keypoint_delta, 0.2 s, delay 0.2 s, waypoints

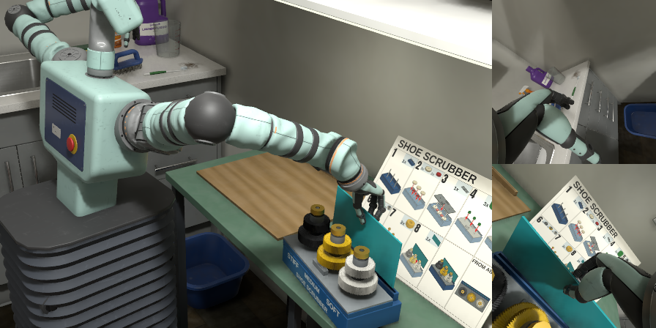R 278 682 1099, 2 100 -5, 92 0 40, 0, tips 13 34 104, 17 46 105, 3 46 105. L -369 519 1930, 0 100 0, -19 0 -98, 81, tips 13 10 103, 18 -89 104, 3 -90 105. Base. Camera 862, 1 45 89, 100 -2 0

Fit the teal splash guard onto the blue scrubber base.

R499500502502500500502500500t501510497i500493497m500497498 L500500501499501499499501499 B500500500
